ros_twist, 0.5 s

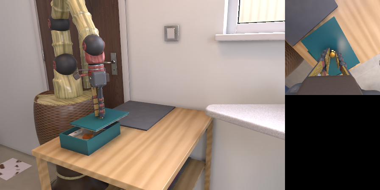R 456 -155 122, 0 1 -100, 88 -48 0, 20. Camera 1128 -769 436, -57 78 -27, 81 58 -3

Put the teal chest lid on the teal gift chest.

twist: {linear: {x: -0.009, y: -0.024, z: -0.024}, angular: {x: -0.01, y: -0.01, z: 0.06}}
gripper: {position: 0.011}
